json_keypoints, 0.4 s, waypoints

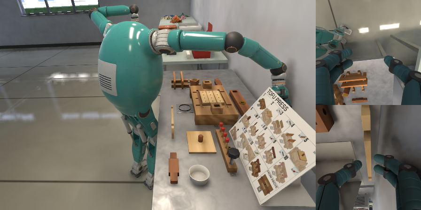R 268 -779 837, -34 -32 -89, 66 -75 2, 22, tips 0 -21 145, 12 18 147, -12 18 146. L 308 335 1067, 0 0 -100, 86 51 0, 60, tips 0 39 146, 12 -38 147, -12 -38 147. Base. Camera -744 -932 1418, 61 61 -51, 69 -72 -5
{"right": {"points": [308.2, -740.5, 943.7, 253.9, -762.9, 837.0, 281.3, -794.4, 837.9], "thumb": [0.0, -21.0, 145.4], "index": [11.5, 18.1, 146.8], "middle": [-11.5, 17.7, 146.4]}, "left": {"points": [308.5, 335.1, 1186.8, 342.9, 355.2, 1066.7, 273.9, 314.2, 1066.9], "thumb": [0.0, 39.1, 145.8], "index": [11.5, -38.3, 146.5], "middle": [-11.5, -38.2, 147.0]}, "base": [0.0, 0.0, 0.000]}

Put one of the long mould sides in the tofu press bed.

{"right": {"points": [311.6, -746.6, 910.5, 256.7, -768.0, 804.1, 282.6, -797.8, 804.1], "thumb": [0.0, -17.0, 145.4], "index": [11.5, 15.7, 147.4], "middle": [-11.5, 16.8, 147.2]}, "left": {"points": [309.9, 332.7, 1187.3, 344.3, 353.1, 1067.2, 275.0, 311.9, 1067.4], "thumb": [0.0, 39.0, 145.8], "index": [11.5, -37.5, 147.2], "middle": [-11.5, -37.7, 147.1]}, "base": [0.1, 0.0, 0.000]}
